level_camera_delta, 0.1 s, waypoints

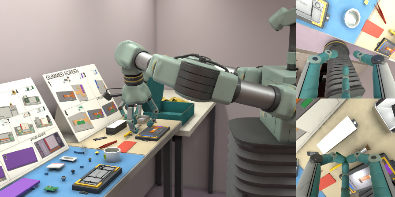R -80 405 1495, -26 96 4, 96 26 3, 7, tips 0 -11 131, 11 5 132, -10 5 132. L -30 320 1126, 9 97 24, -58 -14 80, 46, tips 0 31 147, 27 -15 147, -27 -15 146. Camera 458, 0 20 98, 100 1 0

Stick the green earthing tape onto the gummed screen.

R532499484503469492497t500500500i498500499m502499499 L500500499500501500501t500500499i500500500m500500500
